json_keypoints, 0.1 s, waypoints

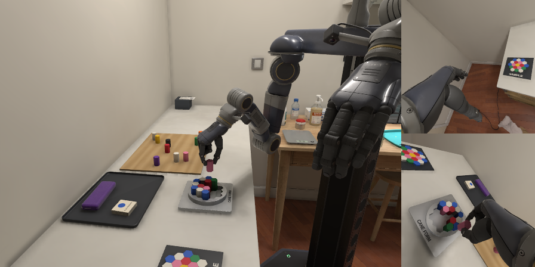R 417 -241 111, 0 -1 -100, 95 -32 0, 8, tips 15 31 124, 16 63 125, 7 45 62, -10 42 56, -22 42 51. L 559 240 353, 0 0 -100, -100 0 0, 96, tips 15 12 123, 21 -106 124, 4 -106 125, -13 -107 122, -28 -104 102. Base. Camera 957 401 522, -58 -74 -34, -79 62 -1
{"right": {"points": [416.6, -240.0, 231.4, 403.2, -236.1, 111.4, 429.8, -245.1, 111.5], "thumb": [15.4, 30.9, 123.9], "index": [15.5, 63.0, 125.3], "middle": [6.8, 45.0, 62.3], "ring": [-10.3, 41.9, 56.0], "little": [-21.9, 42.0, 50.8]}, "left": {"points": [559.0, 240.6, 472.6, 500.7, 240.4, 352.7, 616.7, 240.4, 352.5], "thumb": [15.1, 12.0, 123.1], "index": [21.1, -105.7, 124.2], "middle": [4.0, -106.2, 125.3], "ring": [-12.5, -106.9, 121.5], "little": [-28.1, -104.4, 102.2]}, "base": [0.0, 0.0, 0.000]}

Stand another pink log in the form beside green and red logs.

{"right": {"points": [424.8, -220.9, 230.9, 415.7, -217.4, 110.8, 434.5, -224.1, 110.9], "thumb": [16.2, 41.1, 121.2], "index": [17.0, 52.3, 122.2], "middle": [6.8, 45.0, 62.2], "ring": [-10.1, 41.7, 56.2], "little": [-21.2, 41.3, 50.9]}, "left": {"points": [559.0, 240.6, 472.6, 500.8, 240.5, 352.7, 616.8, 240.5, 352.5]}, "base": [0.5, 0.1, 0.001]}
